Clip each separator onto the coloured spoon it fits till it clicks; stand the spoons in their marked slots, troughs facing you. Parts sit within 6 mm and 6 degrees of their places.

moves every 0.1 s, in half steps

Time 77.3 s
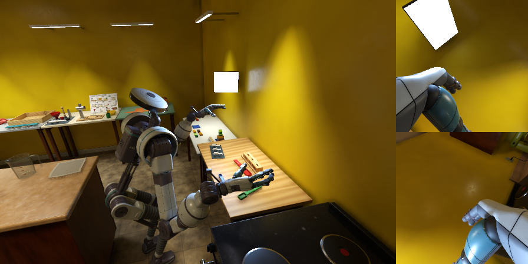C525 R562637430575485565561478424119t521486652i530630654m506630655e447747445 L537626622575497434437529428119t521513652i530370654m506370654e413730640

hold
hold
Li501500500m501500500
Li503500500m502500500
Li503500500m503500500
Li503499500
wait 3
Li500501500
L500498500t500497501i500504501m500504500
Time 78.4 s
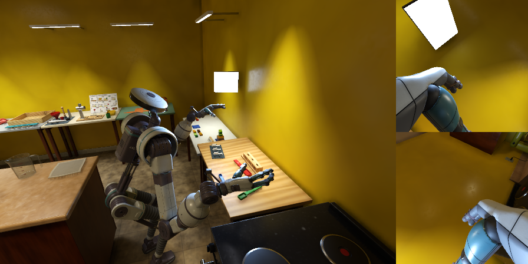C525 R562637430575485565561478424119t521486652i530630654m506630655e447747445 L537626622575497434437529428119t521514652i534370654m509370654e413730640

L500494500t500493501i500507501m500507500
Lt500490501i500509501m500510500
Lt500489500i500510500m500511500
Lt500490500i500510500m500511500
Lt500490500i500510500m500511500
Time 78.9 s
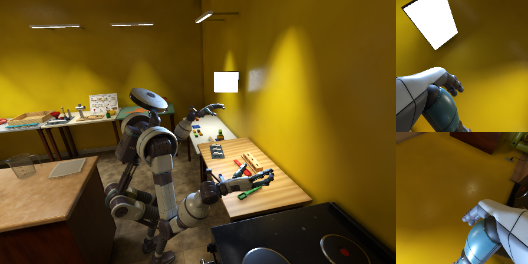C525 R562637430575485565561478424119t521486652i530630654m506630655e447747445 L537625622575497434437529428095t522500653i534384655m509384654e413729640

Lt500490500i500510500m500511500
R500498500 L500496500t500489500i500511500m500511500
R500488500e493488490 L500488500t500488500i500511500m500511500e492482514
R500476500e487474485 L498474499t500489500i500511500m500511500e486464522
R498464499e487462485 L498460499t500490500i500511500m500511500e482450525
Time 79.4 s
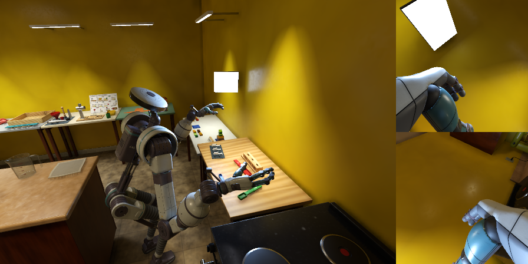C525 R563635430575485565561478424119t521486652i530630654m506630655e446744443 L537623622575497434437530428062t522483653i534401655m509401655e412726642

R498456499e492456488 L498452499t500491500i500511500m500511500e486444522
R498444499501500498500e498452484 L500444500t500491500i500511500m500511500e490436522
R500442500e502450486 L500442500501500498500t500491500i500511500m500511500e494436519
R500446500e505452489 L500444500t500491500i500511500m500511500e494440515
R500452500e502454495 L500450500t500490500i500506500m500505500e492444512
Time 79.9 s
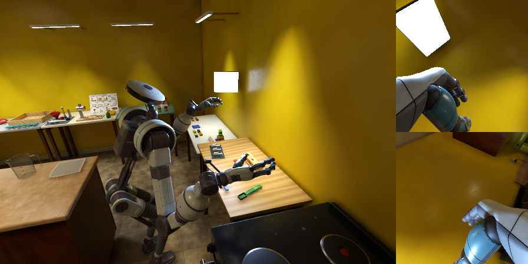C525 R562622429575484565561478424119t521486652i530630654m506630655e446733440 L537609621575497434438531428031t522470653i534419655m509419655e410711648

R500456500e500456500 L498456499t500497500i500502500m500501500e490446507
R498456499e499456502 L498456499t500495499i499505499m500504499e489446506
R498454499e501456503 L498452499t501486496i499510497m500510497e491444505
R498452499e502454501 L500450500t502477493i498514496m499514495e490442507
R500452500e502454501 L500450500t500502501i501497501m500498501e489442506
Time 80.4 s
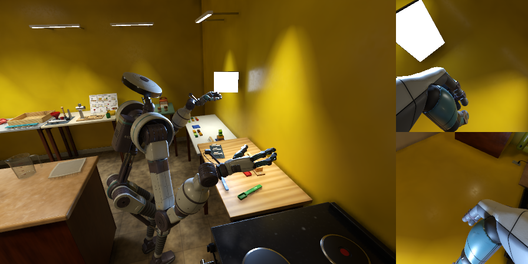C525 R562610429575484565561478424119t521486652i530630654m506630655e446721440 L536596621575497434438531428002t523453650i533431652m508430652e408696649

R500452500e501454503 L500452500t499508503i501494502m500495502e487442505
R500454500501500498500e499454506 L498454499i501492502m501492503e486442502
R498456499e497454507 L498456499e484442502
R498458499e497454507 L498454499e482442501
R500456500e501454507 L500456500e482440501
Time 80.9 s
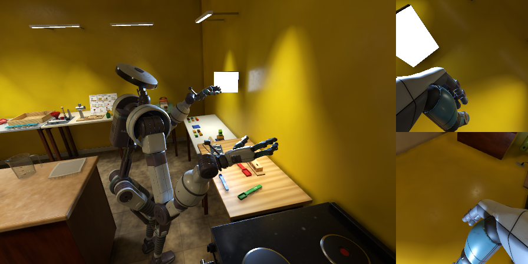C525 R562598429574483564561478424119t521486652i530630654m506630655e446710441 L536584621575497434438531428017t522461653i533424654m509424654e404681650

R500458500e501454507 L502458501e480440500
R502462501499500502500e498454505 L502464501e477440498
R502468501e493456510 L501472503e471442496
R502478501499500502500e488462512 L503486503e468450494
R502494501499500502500e489478506 L505504504499500502500e476472496
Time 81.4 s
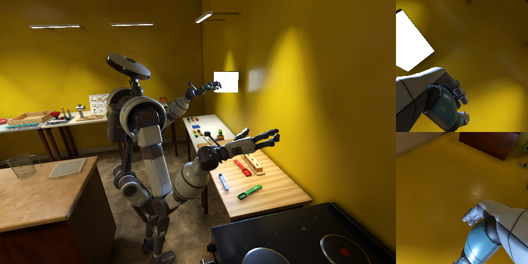C525 R562589429575483565561478424119t521486652i530630654m506630655e445699443 L536576621575497434438531428017t522461653i533424654m509423654e398667650

R504504502498500504500e492492499 L505512502e490492498
Re498500495 L504510502
L501492498500500500500
hold
hold
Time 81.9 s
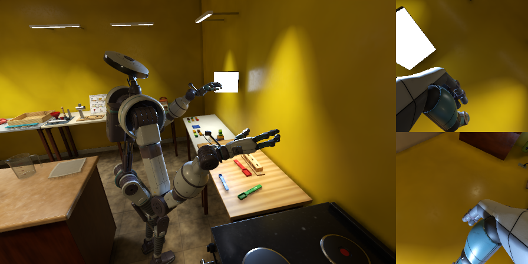C525 R563590430575485565561478424119t521486652i530630654m506630655e444697443 L537578622575497434437529428017t522461653i533424654m509423654e396666649

hold
L497496501 B497497496
B493491489
B488484481
B483478474
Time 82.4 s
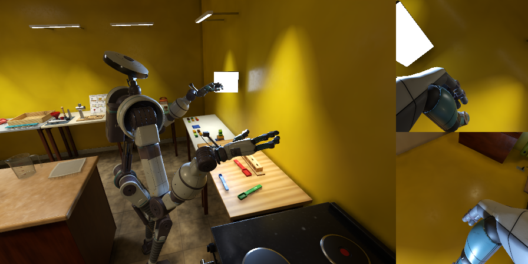C525 R560589423577485563559478422119t521486652i530630654m506630655e442698438 L539578615573497432435529429017t522461653i533424654m509423654e399666645

B478474468
B474470463
R496498498 B472467459
B470464457
B469463455
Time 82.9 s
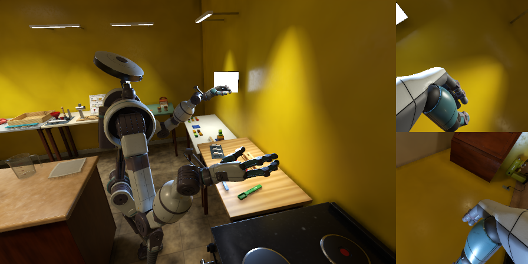C525 R543589380584485552549478415119t521486652i530630654m506630655e428697412 L548578574563497423427529439017t522461653i533424654m509423654e413666623

B469463454
B469464455
B471466458
B474469462
B478473467
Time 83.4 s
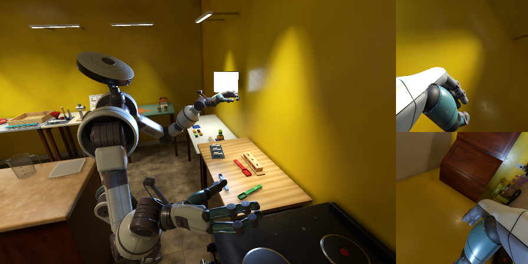C525 R516590334591485539535478409119t521486652i530630654m506630655e408697384 L551577525551497414418529451017t522461653i533424654m509423654e426666595

B482478473
B486484480
B491490487
hold
hold
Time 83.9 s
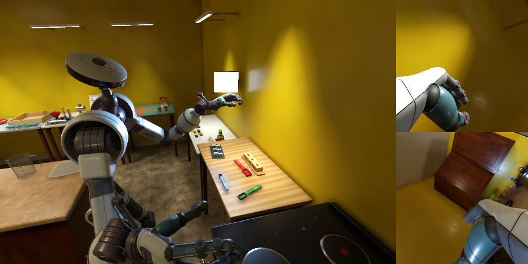C525 R503590316593485533529478407119t521486652i530630654m506630655e398697373 L549577505545497411415530456017t522461653i533424654m509423654e429666582

hold
hold
hold
hold
hold
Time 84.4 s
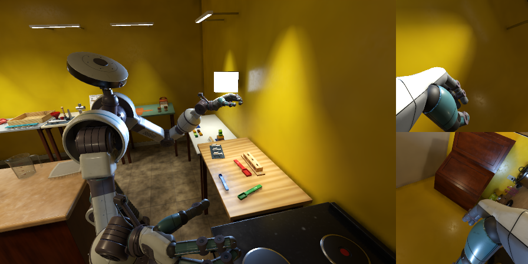C525 R504590317593485533529478407119t521486652i530630654m506630655e398697374 L550577506545497411415529456017t522461653i533424654m509423654e429666583

hold
hold
hold
hold
L499500497
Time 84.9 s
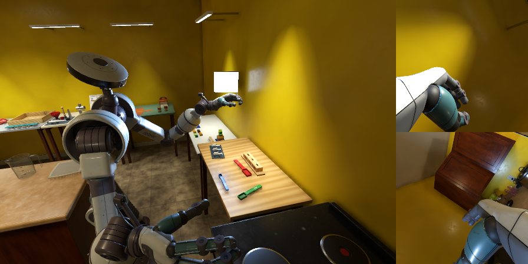C525 R504590318593485533529478407119t521486652i530630654m506630655e398697373 L550577506545497411415529456017t522461653i533424654m509423654e429666583

L500502496499502502500
L503508488500504504500
L506512481500506509500
L509518471503508512500e513478515
L508524462503510517500e514470522
